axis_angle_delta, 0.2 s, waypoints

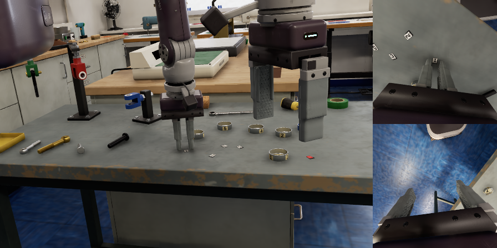R 412 -176 181, 0 0 -100, 0 100 0, 94. L 405 220 18, 3 9 -100, -95 30 0, 17. Camera 142 -570 333, 31 90 -31, 93 -35 -8

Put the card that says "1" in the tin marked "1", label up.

right position: 0.0 0.1 0.0
left position: 0.1 0.0 -0.3; rotation: -0.04 0.16 0.99 0.3
